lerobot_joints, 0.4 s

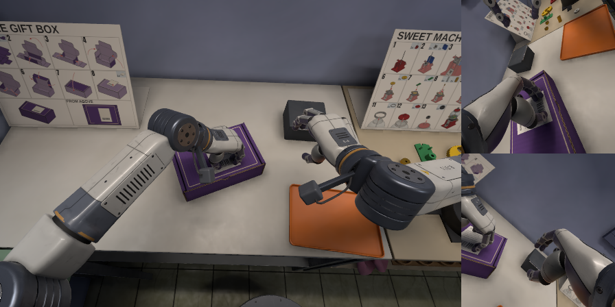R joints 66 40 -65 134 19 -103 75, 523 -132 210, 42 -4 -90, 90 -10 43, 52, tips 15 13 124, 24 80 126, 6 80 125, -10 40 66, -21 39 59. L joints 79 29 -84 82 100 -57 -34, 585 24 87, 0 0 -100, -17 99 0, 30, tips 15 -24 124, 24 -69 125, 6 -68 125, -10 -41 66, -22 -39 59. Torso joints 660. Camera 314 118 631, 47 -18 -87, -31 -95 3
{"right_j1.pos": 66.4, "right_j2.pos": 40.4, "right_j3.pos": -64.7, "right_j4.pos": 134.3, "right_j5.pos": 18.8, "right_j6.pos": -102.9, "right_j7.pos": 75.3, "right_grip.pos": 54, "right_thumb_x.pos": 14.7, "right_thumb_y.pos": 13.4, "right_thumb_z.pos": 124.3, "right_index_x.pos": 23.5, "right_index_y.pos": 80.0, "right_index_z.pos": 125.7, "right_middle_x.pos": 6.5, "right_middle_y.pos": 80.5, "right_middle_z.pos": 125.1, "right_ring_x.pos": -9.9, "right_ring_y.pos": 39.9, "right_ring_z.pos": 66.3, "right_little_x.pos": -21.1, "right_little_y.pos": 38.9, "right_little_z.pos": 59.4, "left_j1.pos": 79.4, "left_j2.pos": 28.9, "left_j3.pos": -83.8, "left_j4.pos": 81.9, "left_j5.pos": 100.1, "left_j6.pos": -57.4, "left_j7.pos": -33.7, "left_grip.pos": 31, "left_thumb_x.pos": 15.4, "left_thumb_y.pos": -23.9, "left_thumb_z.pos": 124.3, "left_index_x.pos": 24.1, "left_index_y.pos": -68.8, "left_index_z.pos": 125.4, "left_middle_x.pos": 6.4, "left_middle_y.pos": -68.4, "left_middle_z.pos": 124.7, "left_ring_x.pos": -10.3, "left_ring_y.pos": -40.5, "left_ring_z.pos": 65.5, "left_little_x.pos": -21.5, "left_little_y.pos": -38.9, "left_little_z.pos": 59.5, "t1.pos": 660.0}

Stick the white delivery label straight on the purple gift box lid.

{"right_j1.pos": 66.5, "right_j2.pos": 40.3, "right_j3.pos": -64.6, "right_j4.pos": 134.1, "right_j5.pos": 18.9, "right_j6.pos": -102.9, "right_j7.pos": 75.2, "right_grip.pos": 54, "right_thumb_x.pos": 14.7, "right_thumb_y.pos": 13.5, "right_thumb_z.pos": 124.3, "right_index_x.pos": 23.5, "right_index_y.pos": 80.0, "right_index_z.pos": 125.7, "right_middle_x.pos": 6.5, "right_middle_y.pos": 80.5, "right_middle_z.pos": 125.1, "right_ring_x.pos": -10.0, "right_ring_y.pos": 40.1, "right_ring_z.pos": 65.8, "right_little_x.pos": -21.0, "right_little_y.pos": 39.5, "right_little_z.pos": 59.1, "left_j1.pos": 80.4, "left_j2.pos": 29.0, "left_j3.pos": -84.6, "left_j4.pos": 81.9, "left_j5.pos": 101.2, "left_j6.pos": -57.5, "left_j7.pos": -33.7, "left_grip.pos": 30, "left_thumb_x.pos": 15.0, "left_thumb_y.pos": -25.7, "left_thumb_z.pos": 124.2, "left_index_x.pos": 23.3, "left_index_y.pos": -68.8, "left_index_z.pos": 125.6, "left_middle_x.pos": 5.9, "left_middle_y.pos": -68.6, "left_middle_z.pos": 125.9, "left_ring_x.pos": -10.4, "left_ring_y.pos": -40.6, "left_ring_z.pos": 65.2, "left_little_x.pos": -20.9, "left_little_y.pos": -38.8, "left_little_z.pos": 58.9, "t1.pos": 658.0}
